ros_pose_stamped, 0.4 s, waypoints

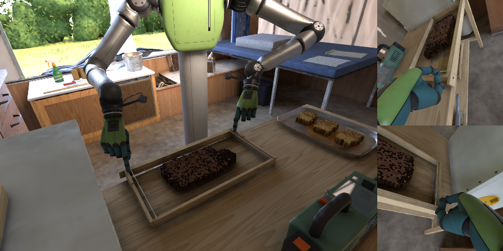R 542 -313 788, -1 -1 -100, 100 7 -1, 0, tips 33 78 94, 28 106 124, 6 40 64, -10 37 59, -22 38 55. L 385 145 782, 1 0 -100, -86 51 -1, 0, tips 32 -78 94, 29 -111 121, 6 -41 64, -10 -38 59, -22 -37 54. Camera 1136 -144 1233, -86 8 -50, 12 99 -5
right_pose: {position: {x: 0.5421, y: -0.3129, z: 0.7882}, orientation: {x: -0.682, y: -0.731, z: 0.004, w: 0.000}}
right_gripper: {position: 0.0000}
right_thumb: {thumb_x: 0.0329, thumb_y: 0.0778, thumb_z: 0.0941}
right_index: {index_x: 0.0281, index_y: 0.1060, index_z: 0.1241}
right_middle: {middle_x: 0.0055, middle_y: 0.0404, middle_z: 0.0638}
right_ring: {ring_x: -0.0096, ring_y: 0.0374, ring_z: 0.0588}
right_little: {little_x: -0.0219, little_y: 0.0376, little_z: 0.0545}
left_pose: {position: {x: 0.3847, y: 0.1454, z: 0.7822}, orientation: {x: -0.495, y: 0.869, z: -0.002, w: 0.006}}
left_gripper: {position: 0.0000}
left_thumb: {thumb_x: 0.0324, thumb_y: -0.0776, thumb_z: 0.0944}
left_index: {index_x: 0.0288, index_y: -0.1106, index_z: 0.1209}
left_middle: {middle_x: 0.0057, middle_y: -0.0405, middle_z: 0.0638}
left_ring: {ring_x: -0.0097, ring_y: -0.0379, ring_z: 0.0585}
left_little: {little_x: -0.0221, little_y: -0.0372, little_z: 0.0543}

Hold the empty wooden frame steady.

right_pose: {position: {x: 0.5416, y: -0.3130, z: 0.7826}, orientation: {x: -0.685, y: -0.728, z: 0.004, w: 0.000}}
right_thumb: {thumb_x: 0.0327, thumb_y: 0.0777, thumb_z: 0.0942}
right_index: {index_x: 0.0287, index_y: 0.1091, index_z: 0.1224}
right_middle: {middle_x: 0.0055, middle_y: 0.0400, middle_z: 0.0642}
right_ring: {ring_x: -0.0096, ring_y: 0.0375, ring_z: 0.0586}
right_little: {little_x: -0.0218, little_y: 0.0375, little_z: 0.0549}
left_pose: {position: {x: 0.3846, y: 0.1453, z: 0.7817}, orientation: {x: -0.495, y: 0.869, z: -0.001, w: 0.006}}
left_thumb: {thumb_x: 0.0330, thumb_y: -0.0777, thumb_z: 0.0941}
left_index: {index_x: 0.0289, index_y: -0.1096, index_z: 0.1212}
left_middle: {middle_x: 0.0056, middle_y: -0.0400, middle_z: 0.0642}
left_ring: {ring_x: -0.0097, ring_y: -0.0381, ring_z: 0.0585}
left_little: {little_x: -0.0219, little_y: -0.0372, little_z: 0.0542}
